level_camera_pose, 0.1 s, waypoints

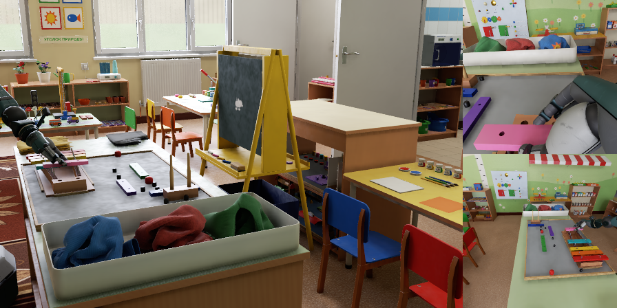R -548 433 1600, 70 70 14, 21 -1 -98, 16, tips 16 26 124, 15 67 125, 7 45 63. Base. Camera 534, 0 25 97, 100 0 0
R363608650570570514521499402016t500500500i500500500m500500500 B500500500

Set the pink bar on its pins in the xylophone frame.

R363613650570570515522499402001t501509498i501493499m500499500
